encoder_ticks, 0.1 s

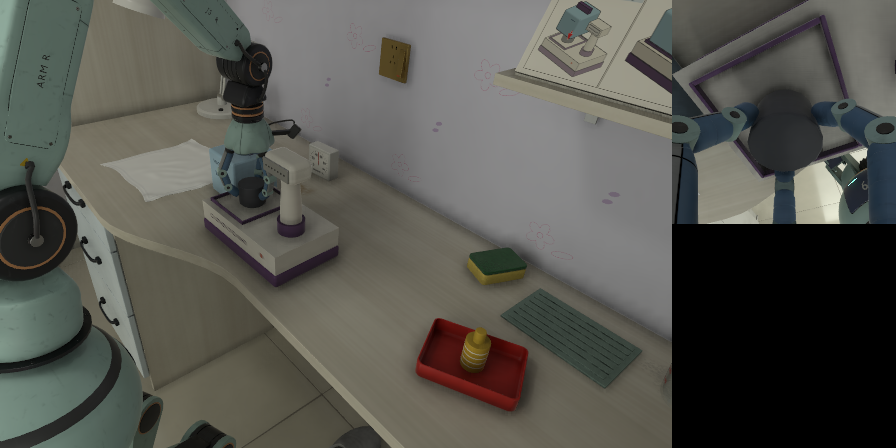R joints 9 9 116 2 44 156, 392 -63 105, 0 0 -100, -97 -24 0, 48, tips 0 -31 146, 28 17 146, -29 17 146. Torso joints 156. Base. Camera -313 -579 587, 76 35 -55, 44 -90 4
2148,2155,3364,2072,2546,3825,48,0,-31,146,28,17,146,-29,17,146,156,0,0,2048

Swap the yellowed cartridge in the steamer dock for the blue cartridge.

2147,2153,3367,2072,2545,3844,32,0,-30,146,27,17,146,-28,17,146,156,0,0,2048
